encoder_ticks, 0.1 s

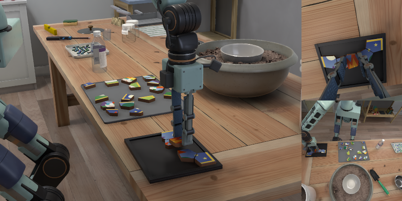R joints 0 66 -41 87 54 48 101, 528 -250 53, 0 -1 -100, 31 -95 1, 34. Torso joints 270. Base. Camera 358 -1178 510, 9 93 -37, 99 -11 -3
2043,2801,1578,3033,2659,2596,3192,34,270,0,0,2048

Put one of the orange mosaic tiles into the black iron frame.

2043,2801,1578,3033,2659,2595,3194,26,270,0,0,2048
